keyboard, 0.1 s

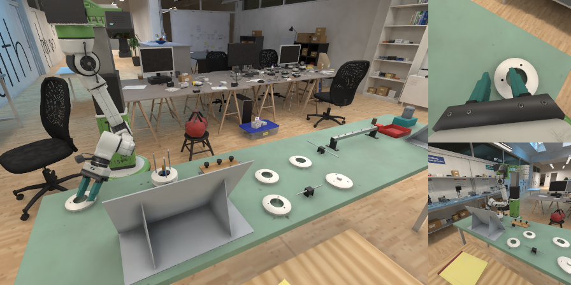R -495 569 661, -32 76 -57, -93 -12 36, 42. Base. Camera 616, 0 45 89, 100 0 0

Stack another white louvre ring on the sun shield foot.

> f6
